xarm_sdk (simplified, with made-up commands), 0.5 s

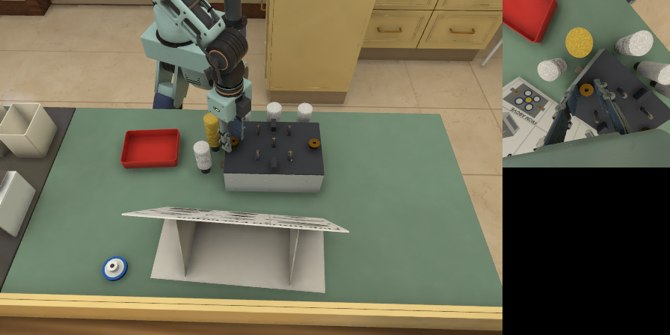R 319 310 124, 1 0 -100, -97 26 -1, 38. Camera 838 583 858, -51 -22 -83, -39 92 0
arm.set_servo_cartesian([319.1, 309.9, 123.5, -179.6, -0.1, -104.9])
arm.set_gripper_position(235)

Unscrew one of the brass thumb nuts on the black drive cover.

arm.set_servo_cartesian([318.5, 310.2, 124.3, -179.9, 0.2, -171.6])
